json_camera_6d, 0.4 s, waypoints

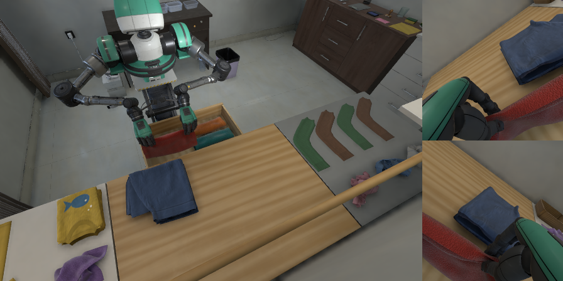R -300 11 1020, 13 67 73, 41 63 -65, 4, tips 16 32 125, 21 51 126, 6 51 126, -12 48 122, -28 49 110. L -133 -46 1065, -4 73 69, -41 -64 65, 5, tips 16 -32 125, 21 -52 126, 9 -52 126, -13 -47 122, -27 -49 110. Base. Camera 1738, 1 -61 -80
{"right": {"position": [-0.300, 0.011, 1.020], "rotation": [0.901, -0.387, 0.195, 0.414, 0.634, -0.653], "gripper": 0.004, "thumb": [0.016, 0.032, 0.125], "index": [0.021, 0.051, 0.126], "middle": [0.006, 0.051, 0.126], "ring": [-0.012, 0.048, 0.122], "little": [-0.028, 0.049, 0.110]}, "left": {"position": [-0.133, -0.046, 1.065], "rotation": [-0.913, 0.254, -0.320, -0.407, -0.639, 0.653], "gripper": 0.005, "thumb": [0.016, -0.032, 0.125], "index": [0.021, -0.052, 0.126], "middle": [0.009, -0.052, 0.126], "ring": [-0.013, -0.047, 0.122], "little": [-0.027, -0.049, 0.110]}, "base": [0.000, 0.000, 0.000]}

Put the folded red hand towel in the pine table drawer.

{"right": {"position": [-0.296, 0.094, 1.105], "rotation": [0.903, -0.357, 0.239, 0.417, 0.590, -0.692], "gripper": 0.000, "thumb": [0.019, 0.070, 0.107], "index": [0.019, 0.028, 0.114], "middle": [0.005, 0.039, 0.120], "ring": [-0.012, 0.047, 0.121], "little": [-0.028, 0.050, 0.110]}, "left": {"position": [-0.128, 0.037, 1.149], "rotation": [-0.913, 0.251, -0.322, -0.408, -0.594, 0.694], "gripper": 0.000, "thumb": [0.020, -0.072, 0.106], "index": [0.019, -0.030, 0.116], "middle": [0.005, -0.039, 0.120], "ring": [-0.013, -0.047, 0.122], "little": [-0.027, -0.049, 0.110]}, "base": [0.000, 0.000, 0.000]}
